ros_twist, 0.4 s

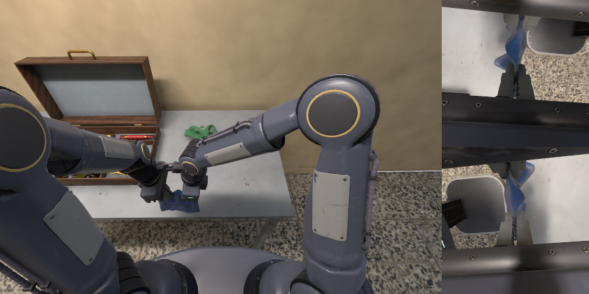R 331 105 187, 0 21 -98, 100 0 0, 4. L 330 173 187, 0 -20 -98, -100 -1 0, 4. Base. Head 0 52. Camera 48 1 801, 62 0 -78, 0 -100 0

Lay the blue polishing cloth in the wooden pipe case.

right_twist: {linear: {x: 0.000, y: -0.006, z: 0.001}, angular: {x: 0.01, y: 0.00, z: 0.00}}
right_gripper: {position: 0.000}
left_twist: {linear: {x: 0.000, y: -0.006, z: 0.001}, angular: {x: 0.01, y: 0.00, z: 0.00}}
left_gripper: {position: 0.000}
cmd_vel: {linear: {x: 0.017, y: 0.067}, angular: {z: 0.000}}
head: {pan: 0.00, tilt: 0.00}
